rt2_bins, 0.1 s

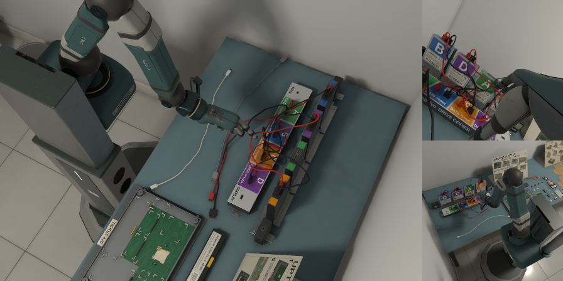R 146 -443 165, 14 -34 -93, 2 -94 35, 72, tips 15 -12 123, 15 106 124, 6 44 74. Base. Camera -418 -782 1431, 35 28 -89, 49 -87 -7

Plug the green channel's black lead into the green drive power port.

0 129 127 129 128 128 128 63 128 128 128 128 128 128 128 128 128 128 128 128
